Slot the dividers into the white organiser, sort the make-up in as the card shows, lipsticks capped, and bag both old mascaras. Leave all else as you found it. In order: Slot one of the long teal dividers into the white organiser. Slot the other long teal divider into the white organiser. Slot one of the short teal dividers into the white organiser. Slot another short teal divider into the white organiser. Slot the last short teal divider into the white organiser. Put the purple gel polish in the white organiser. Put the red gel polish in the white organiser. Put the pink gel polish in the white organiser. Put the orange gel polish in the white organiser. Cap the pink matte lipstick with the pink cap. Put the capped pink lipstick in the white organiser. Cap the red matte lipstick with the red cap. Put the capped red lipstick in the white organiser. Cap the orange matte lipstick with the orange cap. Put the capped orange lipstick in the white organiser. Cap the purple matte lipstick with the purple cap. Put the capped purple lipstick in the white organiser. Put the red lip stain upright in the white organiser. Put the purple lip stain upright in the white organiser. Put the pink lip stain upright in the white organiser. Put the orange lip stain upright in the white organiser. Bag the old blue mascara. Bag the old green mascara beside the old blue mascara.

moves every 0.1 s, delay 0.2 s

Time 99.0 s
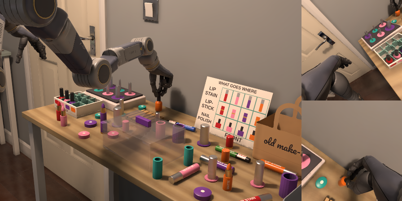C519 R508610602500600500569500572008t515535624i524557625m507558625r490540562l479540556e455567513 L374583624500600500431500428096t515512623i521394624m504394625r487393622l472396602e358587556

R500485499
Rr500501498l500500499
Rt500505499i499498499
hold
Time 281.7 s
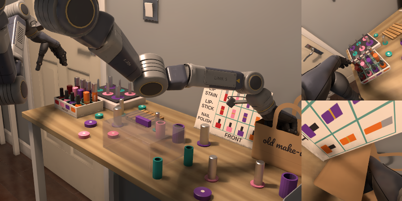C519 R600621500520588456580512559011t515530624i515566626m507545563r490542556l479541551e497560482 L403583596500600500430500428096t515512623i521394624m504394625r487393622l472396602e386587529

Rm500500506l501498504
Ri499500500m500498504l501499505
Rm500499504r500500502
Rm500499504r500500502
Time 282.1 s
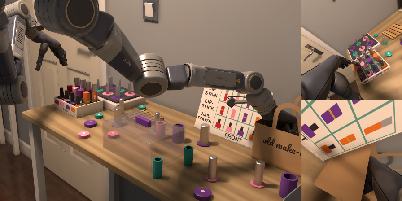C519 R600621500520588456580512559013t515527624i515566626m507544569r490540562l479539556e497560482 L403583596500600500430500428096t515512623i521394624m504394625r487393622l472396602e386587529

Rm500500502r500500502l500500502
Rm499500502r500500502
Rm499501502r500500502
hold
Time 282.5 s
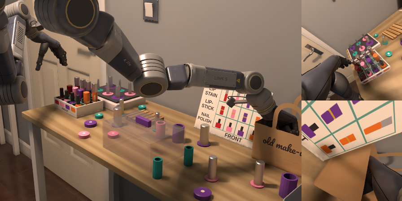C519 R600620500520588456580512559012t515527624i515567626m507543573r490540564l479539559e497560482 L403583596500600500430500428096t515512623i521394624m504394625r487393622l472396602e386587529

Rm500501501
R499496499
R499486499
R499474499
R499461499e497490512
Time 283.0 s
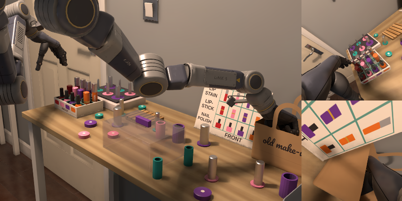C519 R600617500520588456580512559013t515527624i515567626m506543574r490540566l479539560e497560483 L403583596500600500430500428096t515512623i521394624m504394625r487393622l472396602e386587529

R499451499
R499446499
R499446499
R499445498
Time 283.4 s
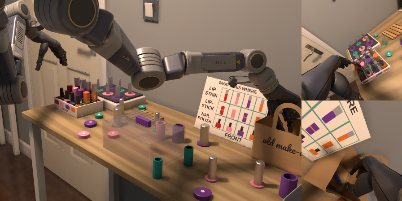C519 R600595500520588456580512559013t515527624i515567626m506543574r490540566l479539560e496555488 L402583596500600500430500428096t515512623i521394624m504394625r487393622l472396602e386587528

R497445497501500501500t500495500i500505500e505478512
R494446493503501502500t500486500i500514500
R489452488506501503500t500479500i500521500
R481467479511501504500t500482500i500518500
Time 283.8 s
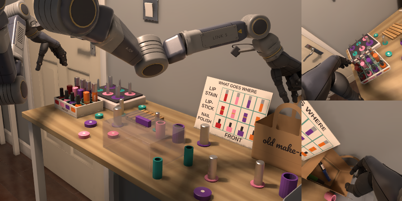C519 R599575498519589458580511559020t515522625i515571626m506544574r490540566l479539560e497547493 L403583596500600500430500428096t515512623i521394624m504394625r487393622l472396602e386587529

R475483471515501506500
R472494467517501508500e498498502
R472499466517501508500e501497501
R473501467516501507500e504498498
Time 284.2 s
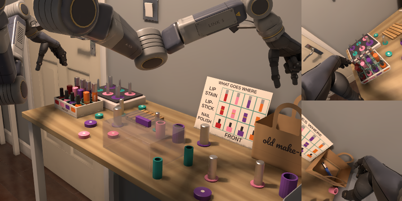C519 R589565488511597477580505560046t515505625i515589626m506544574r490540566l479539560e496545495 L402583596500600500430500428096t515512623i521394624m504394625r487393622l472396602e386587529

R476502470515501507500e506498496
R483506479511501505500
R490508488506501503500
R495506494
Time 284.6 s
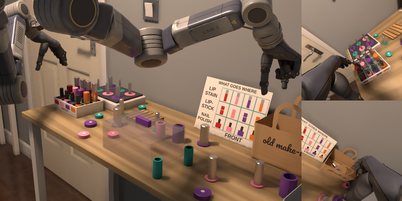C519 R578567477501600499580499560047t515504624i515589626m506544574r490540566l479539560e498544494 L403583596500600500430500428096t515512623i521394624m504394625r487393622l472396602e386587528

hold
hold
hold
hold
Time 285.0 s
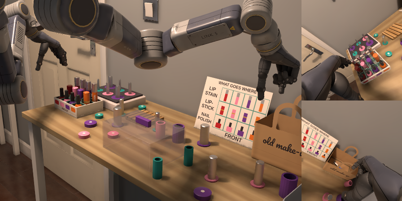C519 R578568476501600500581499559047t515504624i515589626m506544574r490540566l479539560e498545493 L403583596500600500430500428096t515512623i521394624m504394625r487393622l472396602e386587528

hold
hold
hold
hold
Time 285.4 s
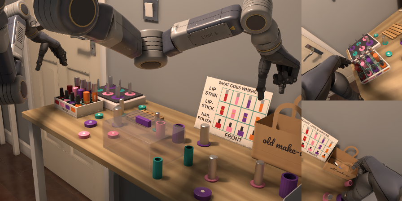C519 R578568476500600500581500559047t515504624i515589626m506544574r490540566l479539560e498545493 L403583596500600500430500428096t515512623i521394624m504394625r487393622l472396602e386587528

hold
hold
hold
hold
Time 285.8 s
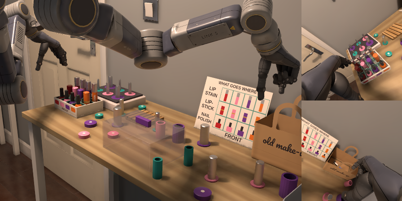C519 R578568476500600500581500559047t515504624i515589626m506544574r490540566l479539560e498545493 L403583596500600500430500428096t515512623i521394624m504394625r487393622l472396602e386587528

done
